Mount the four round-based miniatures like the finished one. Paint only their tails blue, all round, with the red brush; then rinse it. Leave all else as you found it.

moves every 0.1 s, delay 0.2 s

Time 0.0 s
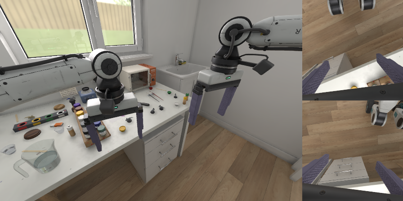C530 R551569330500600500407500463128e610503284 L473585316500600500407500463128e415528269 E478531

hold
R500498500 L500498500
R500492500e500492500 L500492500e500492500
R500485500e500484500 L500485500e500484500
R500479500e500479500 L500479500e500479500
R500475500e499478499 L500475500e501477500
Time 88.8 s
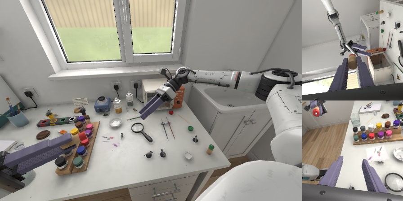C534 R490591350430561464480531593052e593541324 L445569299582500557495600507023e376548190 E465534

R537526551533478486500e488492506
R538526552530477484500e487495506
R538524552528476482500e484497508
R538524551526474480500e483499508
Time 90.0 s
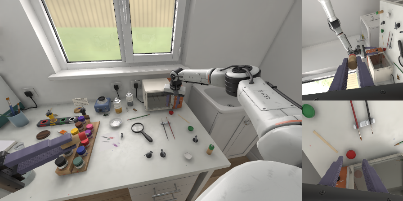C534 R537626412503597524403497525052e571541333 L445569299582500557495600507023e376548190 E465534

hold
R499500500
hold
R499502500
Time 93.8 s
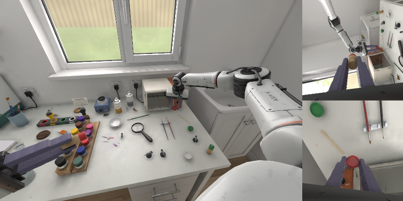C534 R543627407506596528402500521035e578541331 L445569299582500557495600507023e376548190 E465534

R513522467
R508532481
R503532492
R501526498
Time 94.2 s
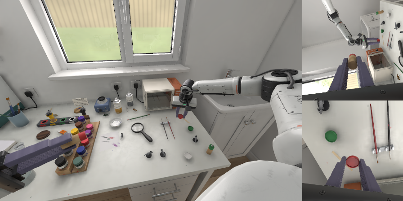C534 R549633391506596527402500521035e595540323 L445569299582500557495600507023e376548190 E465534

R500518500
R500512500
R500509500e499506501 Le500500499
R500506500
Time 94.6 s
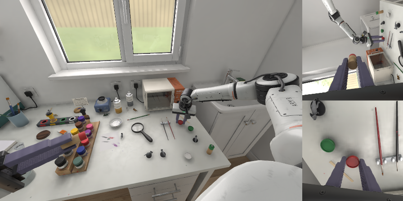C534 R550643389506596527402500521035e593543324 L445569299582500557495600507023e376548190 E465534

R500503500
hold
hold
R500501500500500500517
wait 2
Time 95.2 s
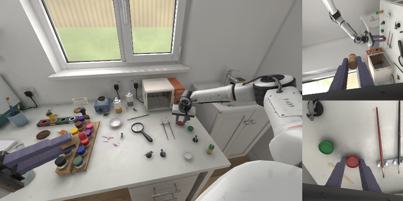C534 R550645389506596527402500521035e593545324 L445569299582500557495600507023e376548190 E465534

hold
hold
hold
R500490500499504501500
R500473500496509503500
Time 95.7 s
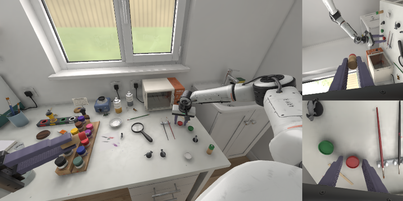C534 R550645389506596527402500521052e592545324 L445569299582500557495600507023e376548190 E465534

R500465500492520506500
R500467499487535509500
R499480499485538509500
R499498499487531506500
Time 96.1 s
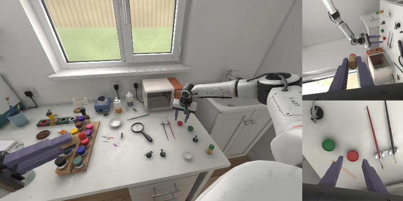C534 R550636389505598520407497537052e593543324 L445569299582500557495600507023e376548190 E465534

R500508499492520503500
R500505500497509501500
hold
hold
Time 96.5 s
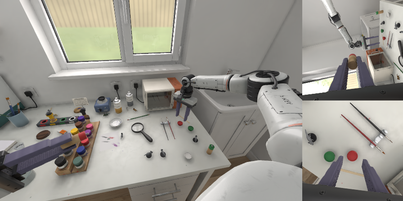C534 R550632389500600500434500575052e587543327 L445569299582500557495600507023e376548190 E465534

hold
R500516500
R500530500
R500532500
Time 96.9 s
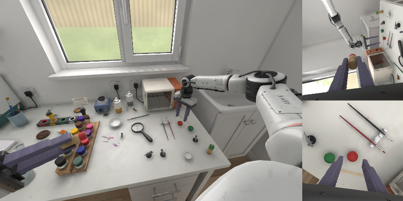C534 R550633389500600500436500577052e587543328 L445569299582500557495600507023e376548190 E465534

R500525500501499500500
R500514500
hold
R500500500
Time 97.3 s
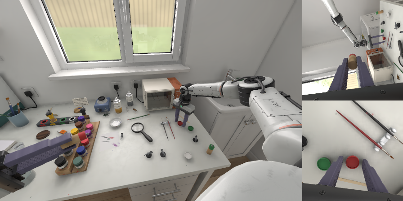C534 R550646389500600500435500576052e584548329 L445569299582500557495600507023e376548190 E465534

hold
R500500500500500500460
R500500500500500500460
R500500500500500500460
hold
R500500500500500500462
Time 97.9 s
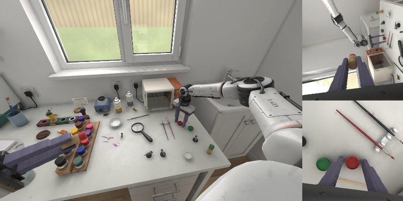C534 R550646389500600501435500576049e584548329 L445569299582500557495600507023e376548190 E465534

hold
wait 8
R500482500e504490499
R498463498499500501500e509483497
R489452490496497505500
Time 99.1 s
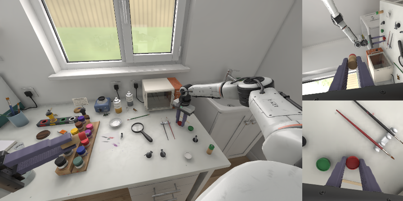C534 R550645389500600501435500576035e584548329 L445569299582500557495600507023e376548190 E465534

R478452480493494510500
R466458470490491515500
R457466461488489519500
R453469458488488522500
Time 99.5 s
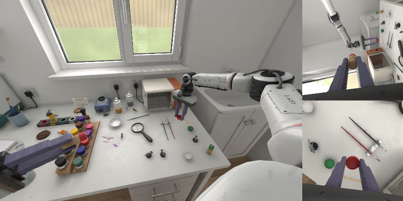C534 R543625383489599494430497572035e589542326 L445570299582500557495600507023e376548190 E465534

R453470458489489523500
R453470458490489524500e506501496
R453469459490489525500e504500497
R453468459491490526500
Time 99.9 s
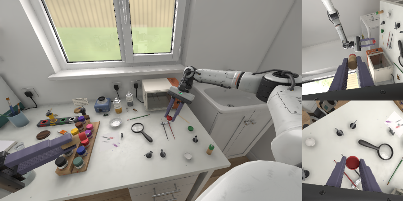C534 R522612364461589474422484560035e594542324 L445570299582500557495600507023e376548190 E465534

R454467459492491526500
R455467460493492526500
R455467460493493527500
R455466460494494527500
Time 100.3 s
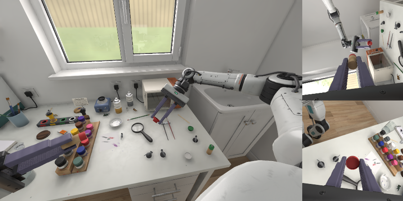C534 R502597346437564457424460551035e596543322 L445570299582500557495600507023e376548190 E465534

R456466461495495527500
R456466461495496528500e494507504
R456467462495497527500
R457472465496499522500
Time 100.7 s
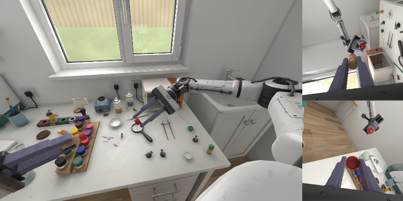C534 R483582329422531446440436549035e596547322 L445570299582500557495600507023e376548190 E465534

R460479467497500517500
R464487471498500511500
R469495477499500505500
R482499487500500502500
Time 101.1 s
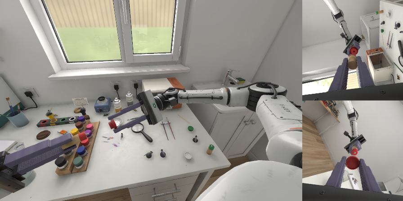C534 R465570313418504443461424552035e590552325 L445570299582500557495600507023e376548190 E465534

hold
R500500500
hold
hold
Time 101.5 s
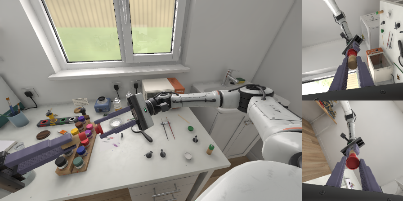C534 R458570308418501443463423552035e585555328 L445570299582500557495600507023e376548190 E465534

hold
R500501500
hold
R500501500
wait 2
R493500495e494498503
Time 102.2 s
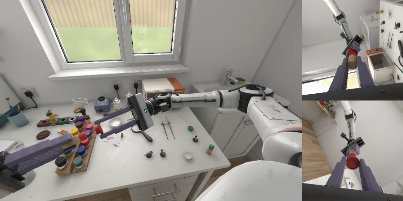C534 R458570308418501443463423552035e585555328 L445570299582500557495600507023e376548190 E465534

R486500491e490498505
R487499492
R492499494497500498500 L500500500502500501500
R496500497487501491500 L500500500513500509500
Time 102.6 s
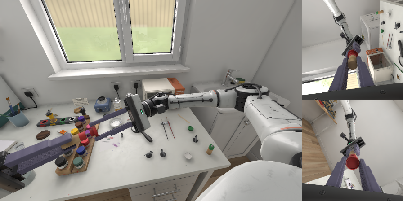C534 R454570306418501443463423552035e582554329 L445570299582500557495600507023e376548190 E465534

R499501499475500482500 L500500500526500518500
R500500499464500475500 L501500500536500525500
R500500499458501471500e498488502 L501500500541500529500
R500500499457501470500 L501499500543500530500
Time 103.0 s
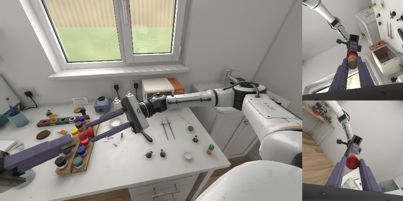C534 R453570305418501443451448570035e580553330 L445570299582499557477591534023e376550189 E465534

R499500500457500470500e495486503 L501500500544500530500
R499501500456500469500 L500500501544500530500
R499500499456500469500e495484503 L501500500544500531500
R500500499456501469500 L501500500544500531500
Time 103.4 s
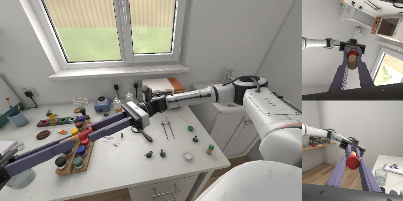C534 R453570305418501443445525580035e579548331 L445570299582500557446534577023e376556188 E465534

R500500499456501469500 L501500500544500530500
R499500500456500469500e493485502 L501500501544500530500
R499500500456500470500 L500499501544499530500
R499500499457501469500 L500500500544500530500
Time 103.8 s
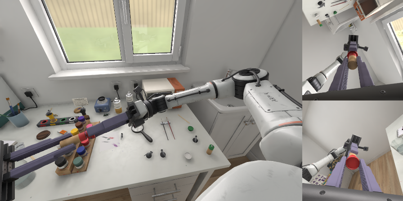C534 R453570305418501443474588539035e578542331 L445570299582500557449454573023e378562187 E465534

R500500499457501469500 L501500500544500531500
R500500500456500469500e498494500 L501500500544499531500
R499500500456500469500e499500500 L500500501544499530500e504511499
R499500500457500469500e500498500 L500500501544500530500
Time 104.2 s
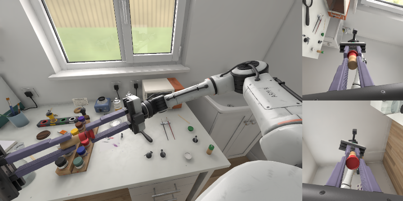C534 R453570305418500443519595474035e575537332 L445570299582500557485404522023e380568186 E465534

R500500499457500469500e500498500 L501499500544500531500
R500501499456500469500e500500500 L501500500544500531500
R499500500456500469500e501500500 L500500501544500531500
R499500500456500469500e501501500 L500499501544500530500
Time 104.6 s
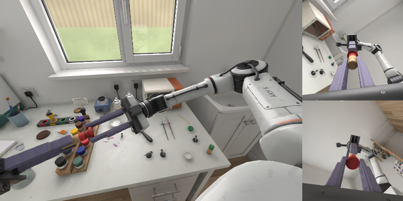C534 R453570305418500443552541425035e575536332 L445570299582500557530415457023e382574186 E465534

R499500499457500469500 L501499500544500530500
R500501499456500469500e499497500 L501500500544500530500
R499501500456500468500e501501500 L501500500544500530500
R499501500456501469500e501501500 L501500501544499530500
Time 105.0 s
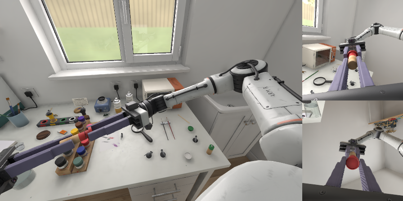C534 R453570305418500443553462424035e574536332 L445570299582500557556480419023e385581186 E465534

R499500500457501470500e500501500 L501500501543499530500
R499500500462501473500e499501500 L500499501538500527500
R499500500469501477500 L500499501531500522500
R500500500482500486500 L501500500518499512500
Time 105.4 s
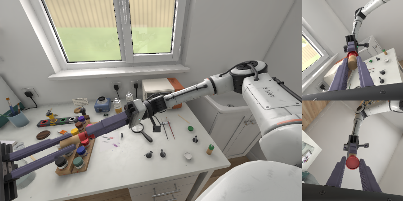C534 R453570305418500443521407470035e574537332 L445570299582500557547556432023e389588187 E465534

L501500500506499504500
hold
hold
R499501500500501500513
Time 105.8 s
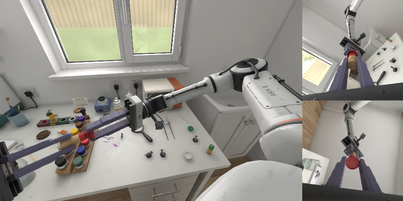C534 R453570305418500442505400492035e574535332 L445570299582499558537577448023e392591188 E465534

hold
hold
hold
R500500500503500501500 L500501500497500498500
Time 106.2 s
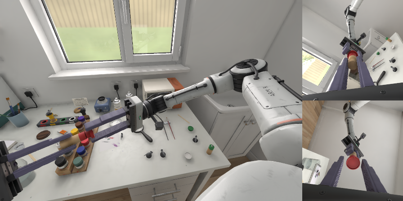C534 R453570305418500443505400492048e574535332 L445569299582500558537577448023e392591188 E465534

R500500500514500509500 L500500500486500490500
R500499500527499519500 L500500500473500481500
R501500499538499526500 L500500500462500474500
R501500500544500531500 L500500500456500469500
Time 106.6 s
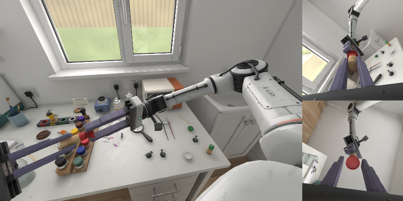C534 R453570305418501443515404478048e574536332 L445570299582500558545563437023e391590188 E465534

R500500500546500533500 L500500500454500467500
R500500500547500533500e504512499 L500500500454500467500e489481498
R500500500547500532500 L499500500453500467500
R500500500547499532500 L499499500453500467500
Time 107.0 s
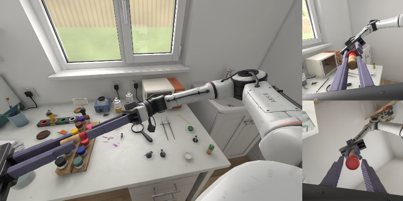C534 R453570305418500443551454427048e577543332 L445570299582500557557487419023e387584187 E465534

R500500500547499533500 L500500500453500468500
R500500500547500533500 L500500500453500468500
R500500500547500533500 L500500499453500467500
R501500500547500533500e502510498 L500500499454500467500
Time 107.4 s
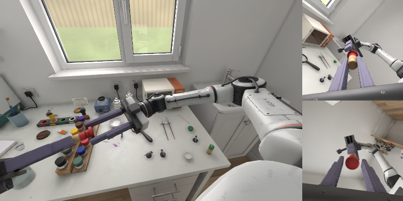C534 R453570304418501442553539425048e579549331 L445570299582500557531416456023e383576186 E465534

R500501500546500533500 L500500500454500467500
R500500499547499532500 L500499500453500467500
R500500500547499532500 L500499500453501468500
R500500500547500533500 L500500500453501468500e495482503
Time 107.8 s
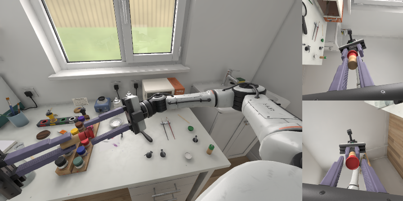C534 R453570305418501443517596477048e580554330 L445569299582499557482405525023e380569186 E465534

R500500500546500533500 L500501500453500467500
R500500500545499532500 L500500500454500468500
R500500500541499528500 L500500500459500472500
R500500500533500523500 L500500501467500477500
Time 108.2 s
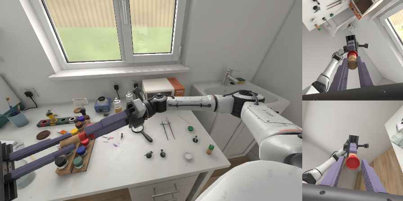C534 R453570305418501443470584545048e581560328 L445570299582499557447463576023e378563187 E465534

R500500500519500514500 L501500500481500486500
hold
hold
R500500500500500500500
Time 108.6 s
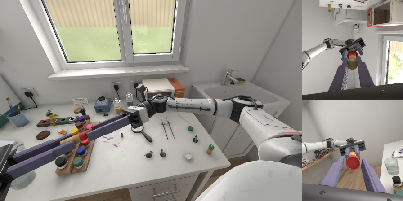C534 R453570305418501443450548573048e581565327 L445570299582499557443511581023e377559187 E465534

hold
R500500500500500500460
R500500500500500500460
R500500500500500500460
R500500500500500500460
R500500500499500500490
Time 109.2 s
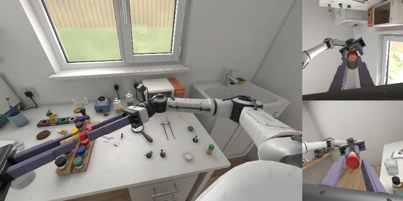C534 R453570305418501443450547573042e581566327 L445570299582499557443511581023e377559187 E465534

R500500500499500500490
R500499500498500498490 L500499500502500502500
R500499500486500490500 L500500500514500510500
R500500500473500481500e500488504 L500500500527500519500
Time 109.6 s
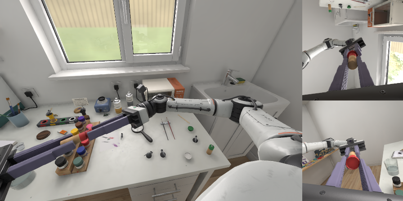C534 R453570305418501443450548572035e581566327 L445570299582500557443511581023e377559187 E465534

R500500500463500474500 L500500500538500526500
R500500500456500469500 L500500500544500531500e503511499
R500500500453500467500 L500500499546500532500
R500500500453501467500 L500500499547500532500
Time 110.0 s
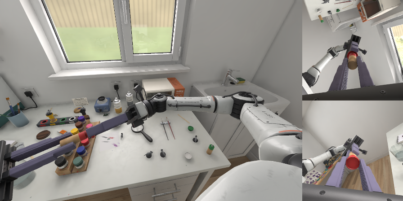C534 R453570305418501443467581548035e581561328 L445569299582500557446466577023e378562187 E465534

R500500500454501467500 L500500500547500533500
R500500500454500467500 L500500500547500533500
R500501500453500467500e496484504 L500500500547500532500
R500501500453501467500 L500500500547500532500e505513500
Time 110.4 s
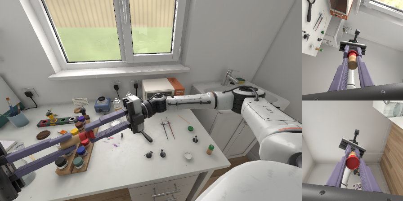C534 R453570304418501443515597480035e581556329 L445570299582500557480406528023e380568186 E465534

R500500500454501467500 L500499500547500533500
R500500500454500467500 L500499500547500533500
R500501500453500467500 L500500500547500532500
R500501500453500467500 L500500500547500532500
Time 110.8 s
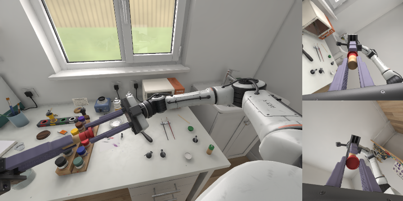C534 R453570304418500443552543426035e579549331 L445570299582500557529414459023e382574186 E465534

R500500500454500467500 L500499500547500532500
R500500500454500467500e494483502 L500499500547500532500
R500501500453501466500 L500500500547500532500
R500501500454501467500 L499500501547499532500
